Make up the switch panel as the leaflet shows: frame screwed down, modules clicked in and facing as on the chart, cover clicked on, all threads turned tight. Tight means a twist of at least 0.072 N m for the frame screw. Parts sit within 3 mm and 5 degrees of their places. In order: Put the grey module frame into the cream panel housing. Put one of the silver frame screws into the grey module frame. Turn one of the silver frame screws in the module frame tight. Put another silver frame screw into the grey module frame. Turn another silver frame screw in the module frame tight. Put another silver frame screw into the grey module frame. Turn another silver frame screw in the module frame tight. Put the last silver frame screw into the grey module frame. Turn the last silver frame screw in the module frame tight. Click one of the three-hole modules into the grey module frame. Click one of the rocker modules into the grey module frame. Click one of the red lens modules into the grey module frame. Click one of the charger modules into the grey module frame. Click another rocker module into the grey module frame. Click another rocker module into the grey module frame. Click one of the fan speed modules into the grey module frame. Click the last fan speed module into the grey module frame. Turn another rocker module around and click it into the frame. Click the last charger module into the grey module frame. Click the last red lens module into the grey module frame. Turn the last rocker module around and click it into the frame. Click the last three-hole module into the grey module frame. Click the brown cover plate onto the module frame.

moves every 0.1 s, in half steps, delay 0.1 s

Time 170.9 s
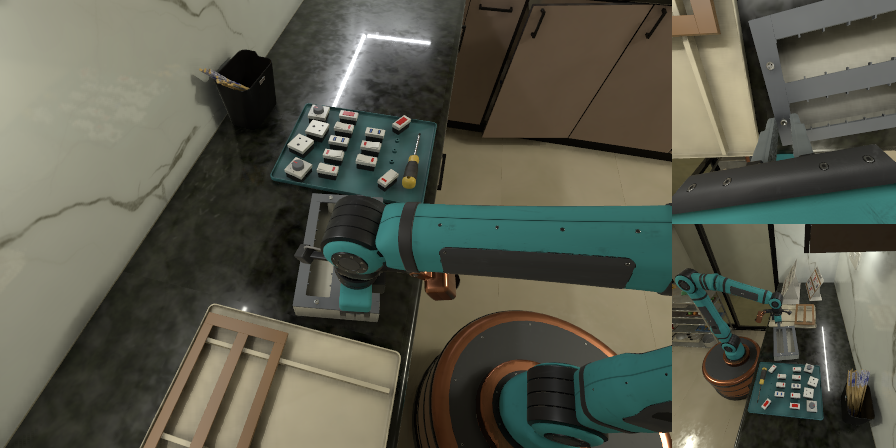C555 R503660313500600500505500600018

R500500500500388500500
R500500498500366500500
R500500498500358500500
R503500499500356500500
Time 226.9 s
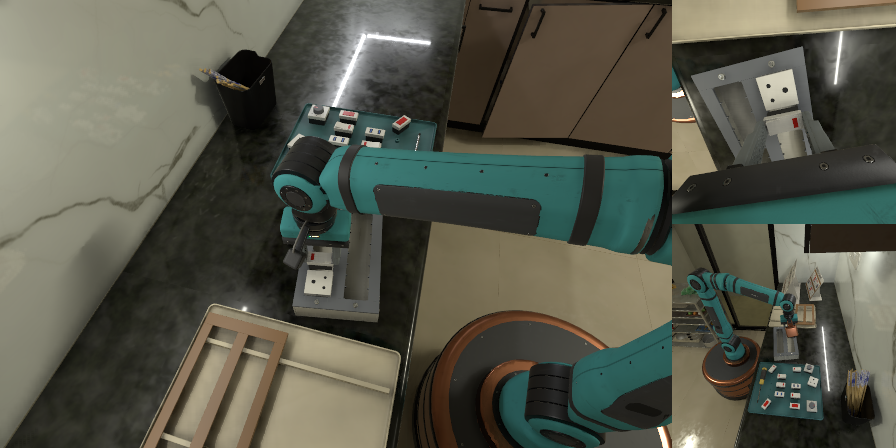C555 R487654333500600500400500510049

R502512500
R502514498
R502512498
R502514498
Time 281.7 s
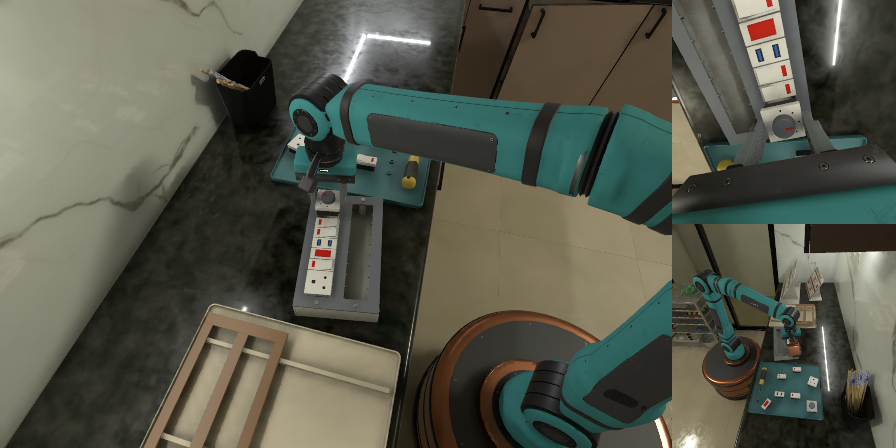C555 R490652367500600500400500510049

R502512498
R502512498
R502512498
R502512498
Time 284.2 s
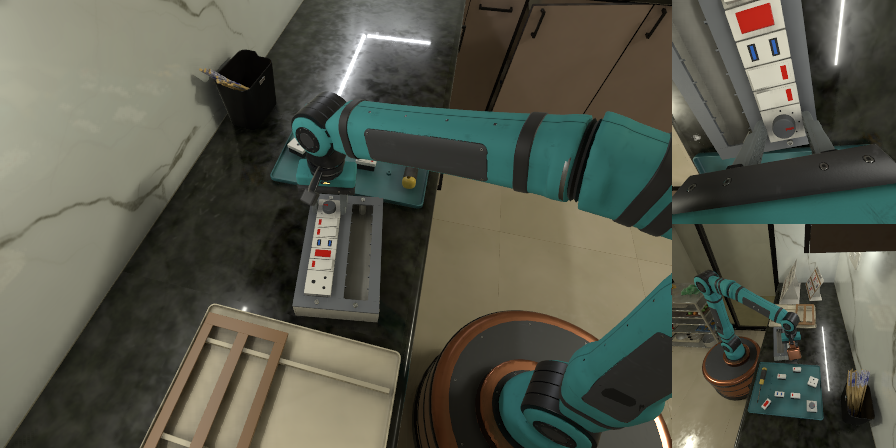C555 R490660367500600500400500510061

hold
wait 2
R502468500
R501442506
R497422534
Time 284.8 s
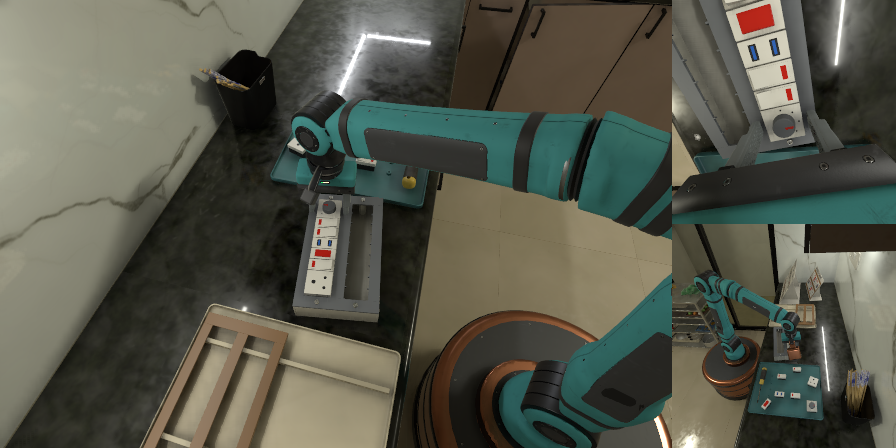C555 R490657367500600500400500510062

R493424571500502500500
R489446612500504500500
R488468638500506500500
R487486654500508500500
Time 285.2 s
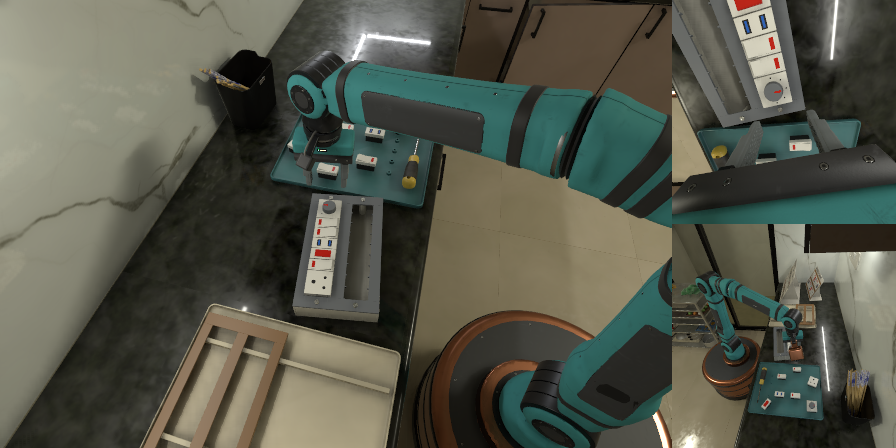C555 R489647382500600500401500512062

R487494659502510500500
R487498661502510500500
R487498660502510500500
R487498660502510500500
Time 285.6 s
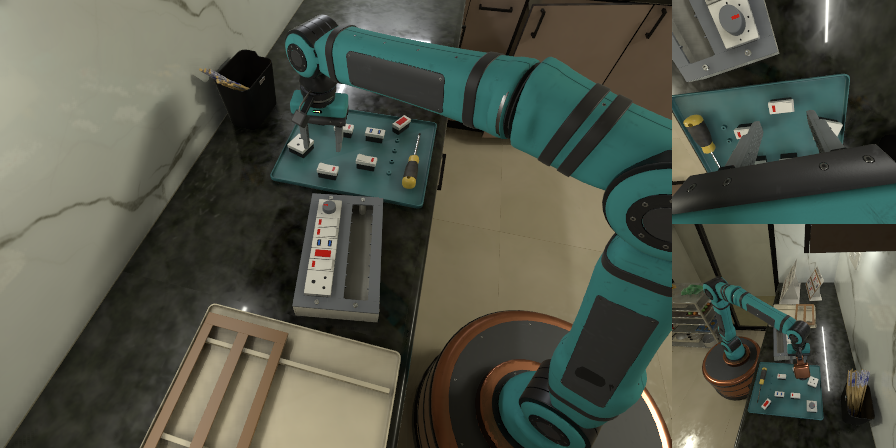C555 R486647408500600500401500517062

R487498661502510500500
R487498659502512500500
R487500656500510500500
R487504646500510500500
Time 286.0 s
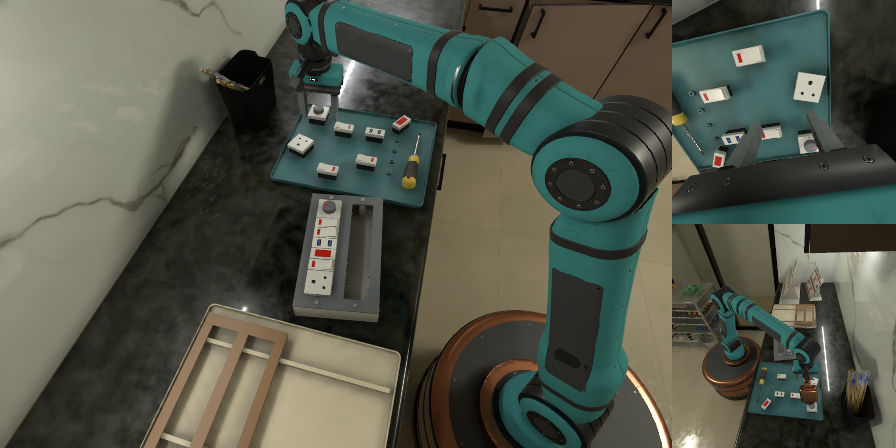C555 R484647434500600500403500523062

R488510632
R491524605
R494536580502502501500
R496542547
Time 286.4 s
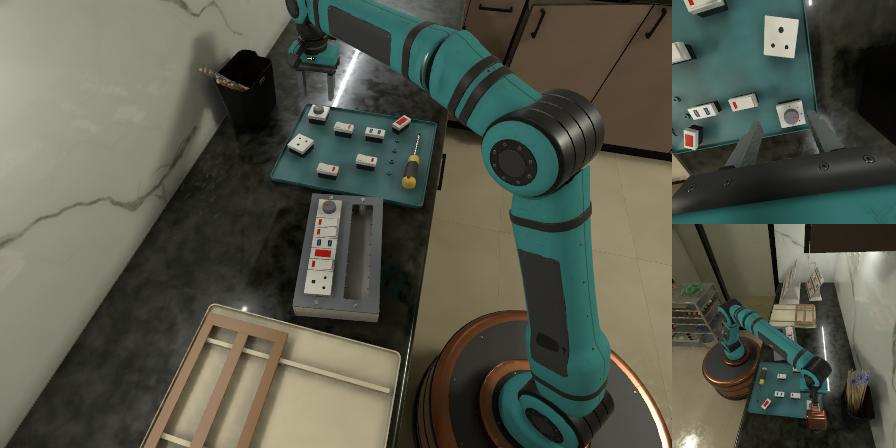C555 R482650454500600499403500526062

R500540523
R502526508
R502512501
hold
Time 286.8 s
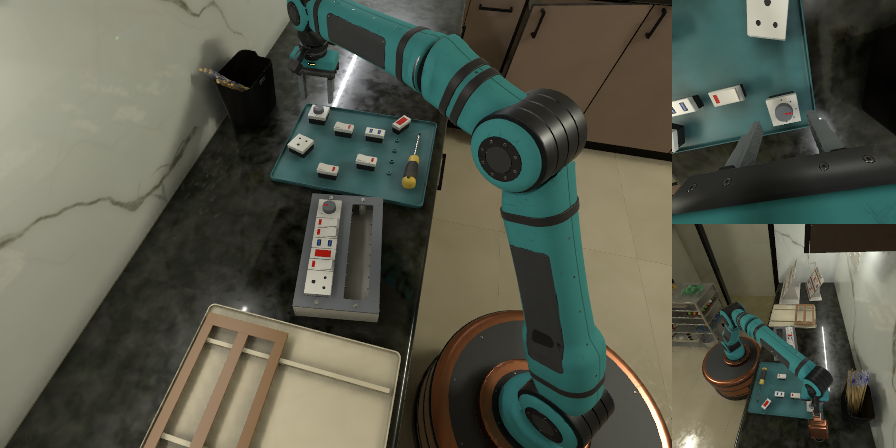C555 R482656457500600500403500526062

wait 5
R501496498
hold
hold
hold
R501496498
hold
hold
R501510498
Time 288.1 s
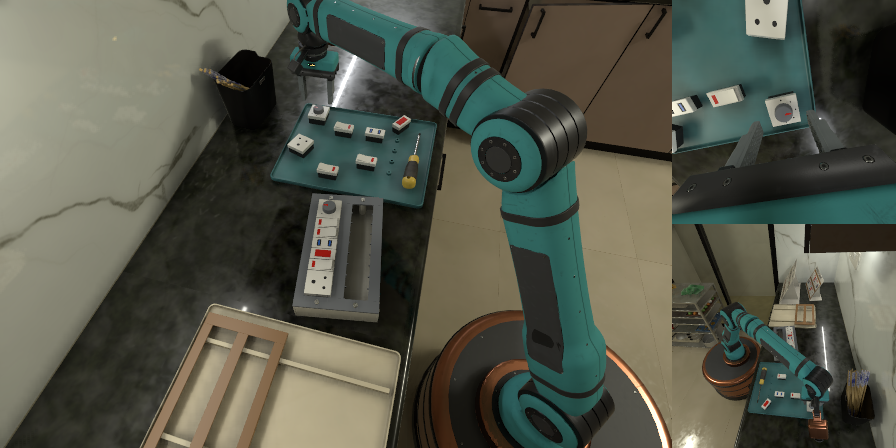C555 R481656457500600500403500526062

R501526498
R501540498
R501546498
R501540498
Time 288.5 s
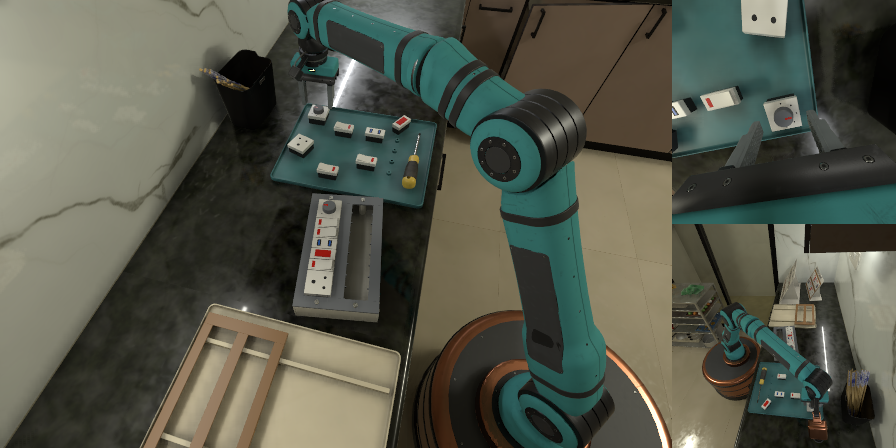C555 R481662457500600500403500526062

R501534498
hold
hold
hold
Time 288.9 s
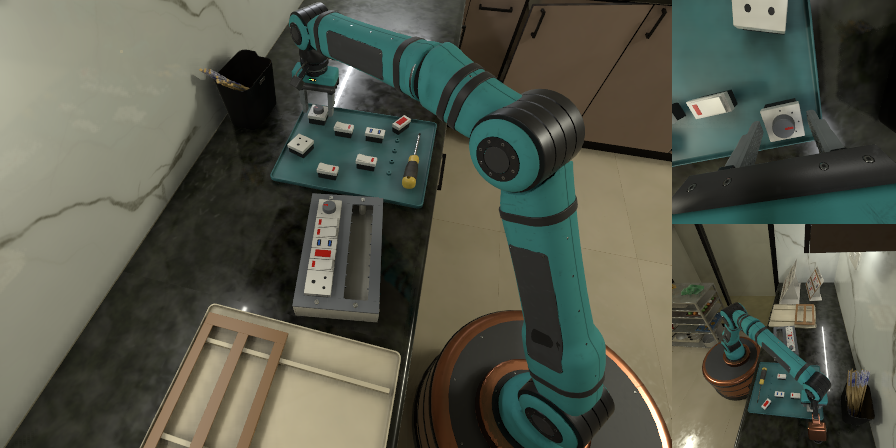C555 R481666457500600500403500526062

R502498499500502500460
R502498499500502500460
R502498499500500500460
R501498498500500500490
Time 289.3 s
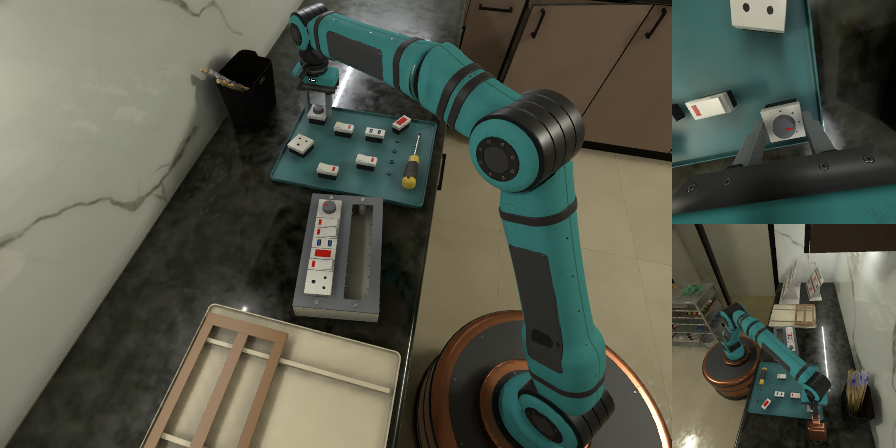C555 R481666457500600500404500527049

R503498497500500500490
R501498498500500500490
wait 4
R501468498
R503436495
R506398478
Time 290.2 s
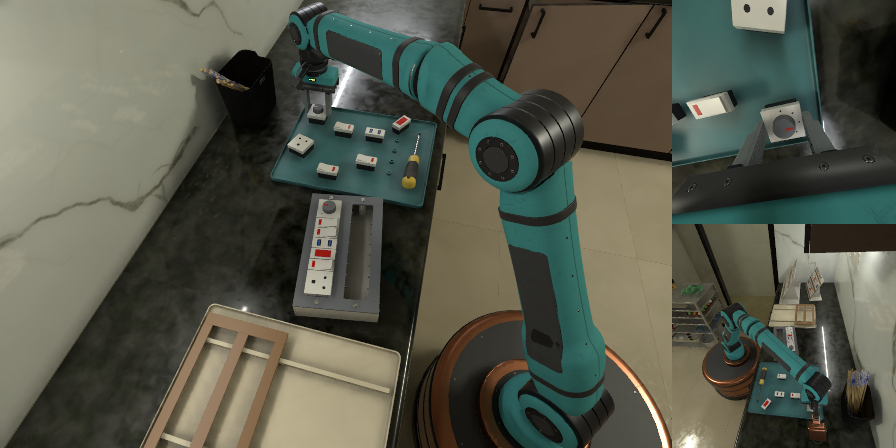C555 R481663457500600500404500526049

R511382451
R516398408500498500500
R523428371500496500500
R526462344500494500500
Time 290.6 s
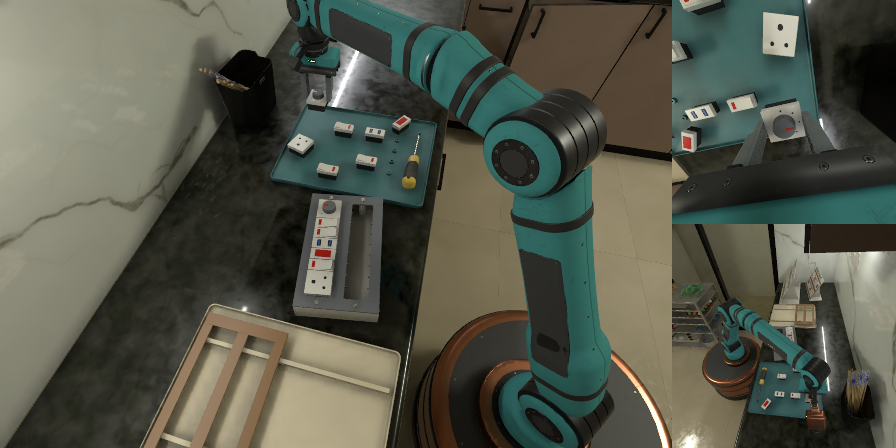C555 R483647445500600500403500526049

R530482333500494500500
R531494329500492500500
R530496328500492500500
R529496329500492500500
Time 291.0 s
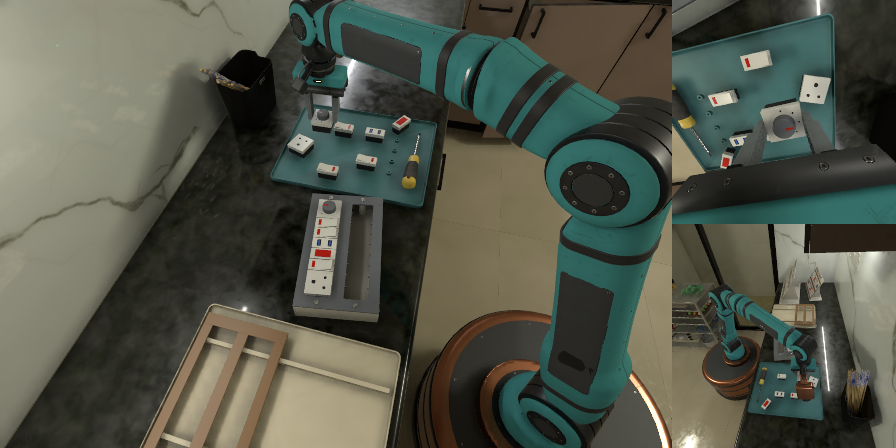C555 R488646418500600501402500522049

R531496327498494500500
R531496328498494500500
R531496329498492500500
R530496329
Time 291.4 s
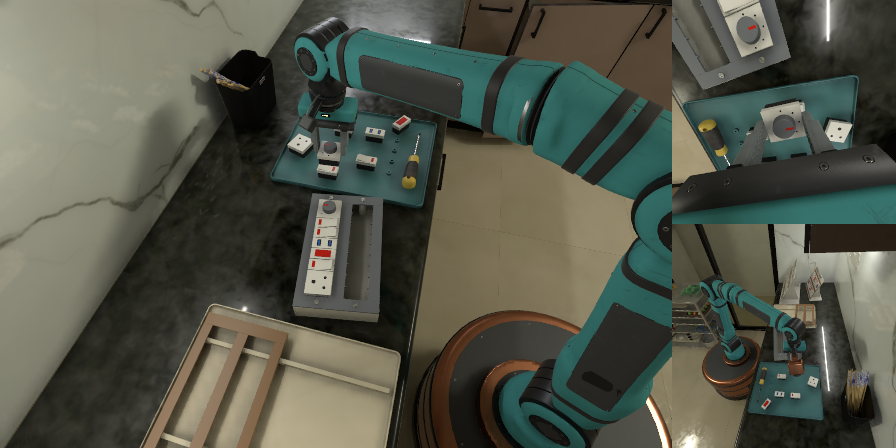C555 R492646390500600501402500518049

R529498328500492500500
R529498329500492500500
R531498329498492500500
R531496330498492500500
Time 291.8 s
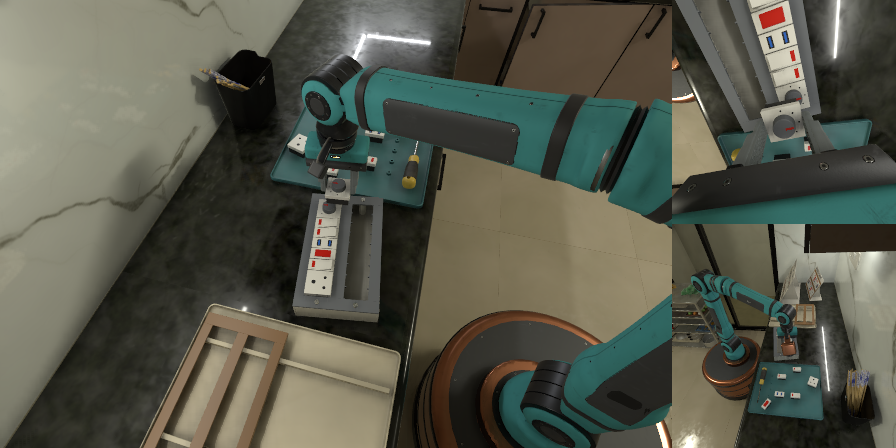C555 R497646363500600501401500514049

R529496330498494500500
R528496337
R525498350498496500500
R522504371
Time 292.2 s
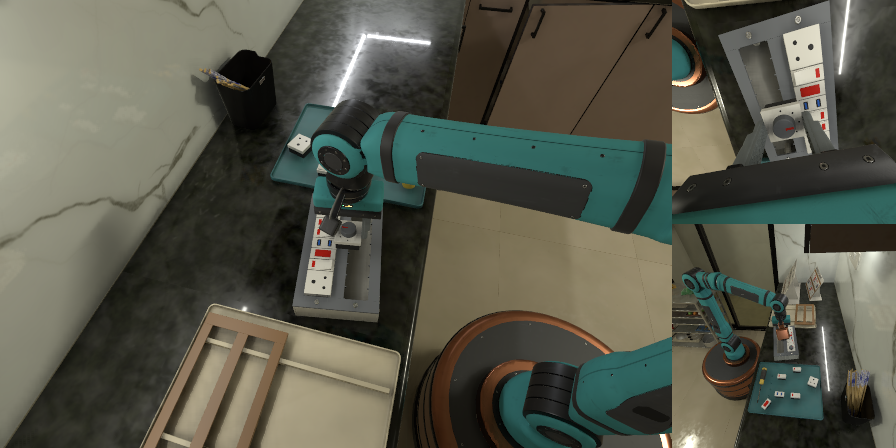C555 R501646337500600501401500511049

R519512393
R512522426
R507528455
R504522479
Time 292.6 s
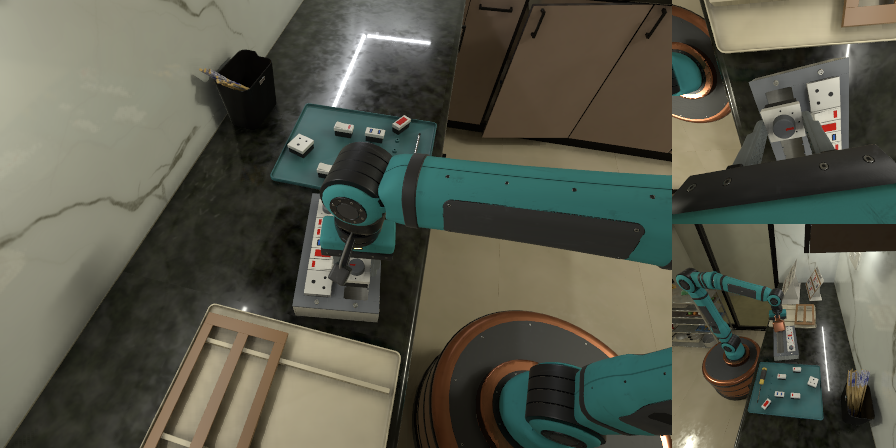C555 R504649322500600500401500510049

hold
R502502498500500500500
hold
hold
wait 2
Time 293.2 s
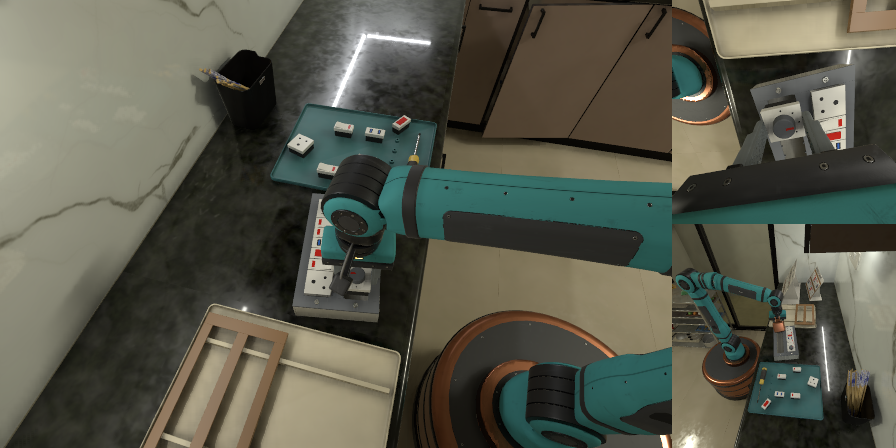C555 R504651321500600500401500510049

R502498502
hold
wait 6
R502502500
R502506500
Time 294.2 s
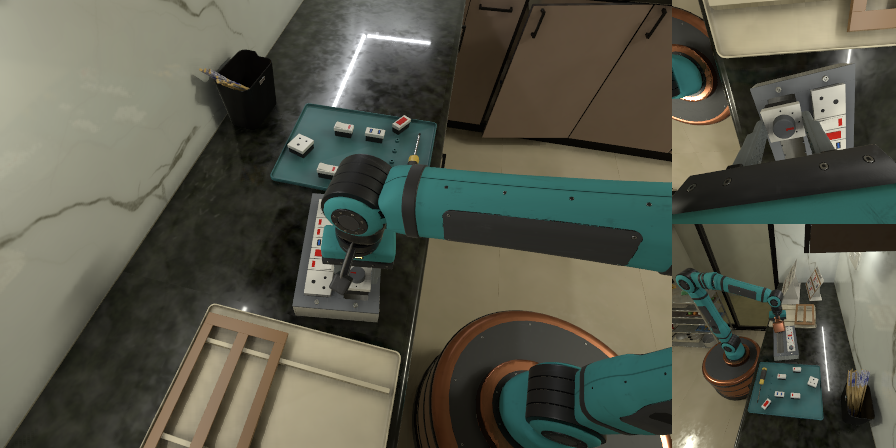C555 R504651322500600500401500510049

R502510498
R500512498
R500512498
R500512500
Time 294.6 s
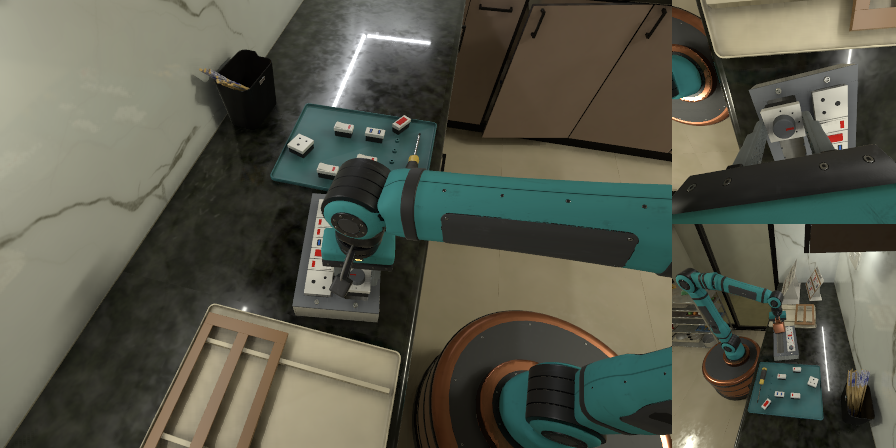C555 R504653322500600500401500510049

R502512500
R502512500
R502512498
R502514498
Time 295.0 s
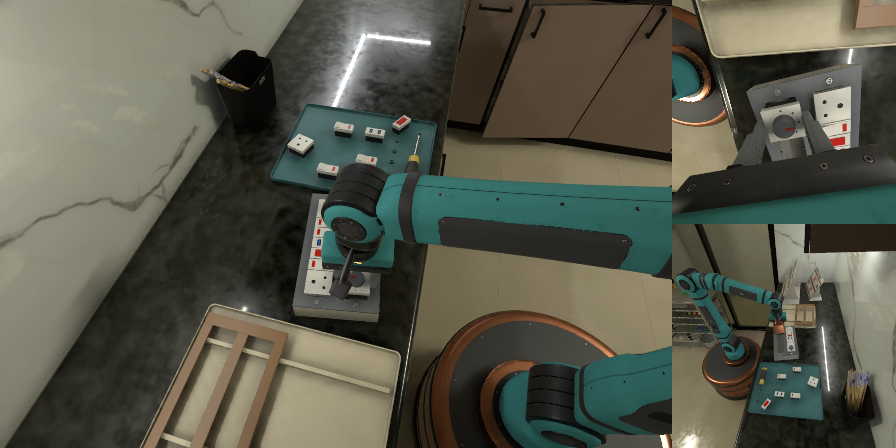C555 R504656322500600500401500510049

R502514498
R502514500
R502514500
R502516500
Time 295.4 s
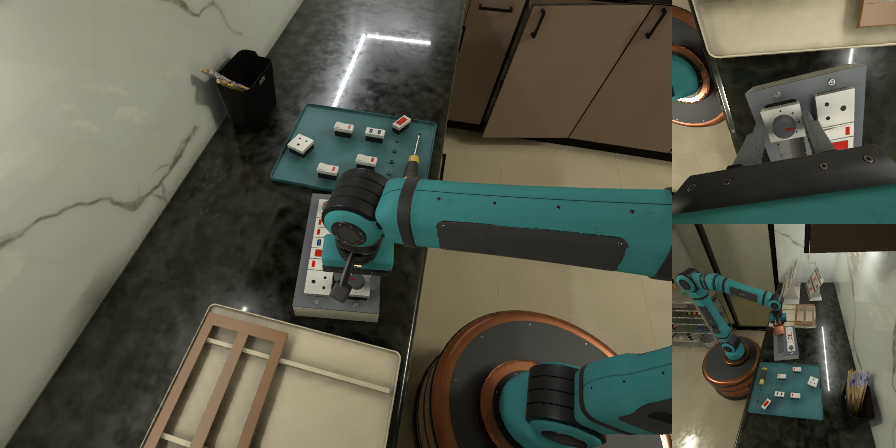C555 R504658322500600500401500510049

R502516500
R502514500
R502518500
R502520500
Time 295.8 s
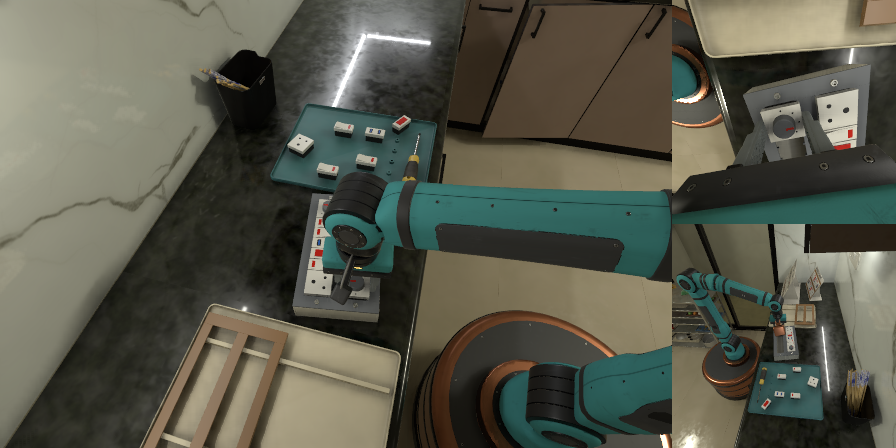C555 R504659322500600500401500510049

R502524500
R502522500
R502524500
R502498500
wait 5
R502498500500500500513
